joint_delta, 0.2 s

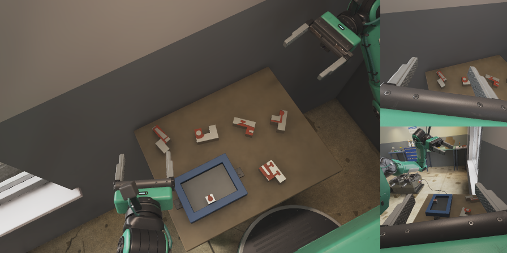R joints 49 24 -11 106 -62 83 -37, 525 -111 336, -18 98 -7, 98 19 8, 110. L joints 23 71 22 140 -103 76 23, 467 347 347, 88 -28 -39, -36 -92 -14, 92. Torso joints 571. Camera 224 278 981, 39 -8 -92, -43 -89 -10

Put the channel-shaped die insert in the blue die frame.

R501500500499500500500500 L605528303515445487587500
